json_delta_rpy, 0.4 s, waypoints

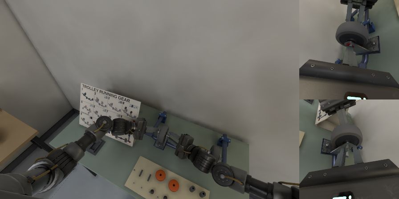R 506 -46 137, 65 66 -37, 62 -19 76, 23. L 534 40 136, 28 -89 -37, -55 17 -82, 0. Base. Camera 129 13 816, 68 10 -73, 15 -99 0

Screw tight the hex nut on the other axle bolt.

{"right": {"position": {"x": -0.4, "y": -0.7, "z": -0.5}, "rotation": {"roll": -13.0, "pitch": -36.5, "yaw": 3.4}}, "left": {"position": {"x": -1.0, "y": -1.4, "z": 0.0}, "rotation": {"roll": -0.2, "pitch": 0.5, "yaw": -0.3}}, "base": {"forward": 0.0, "left": -0.3, "turn_left": 0.0}}
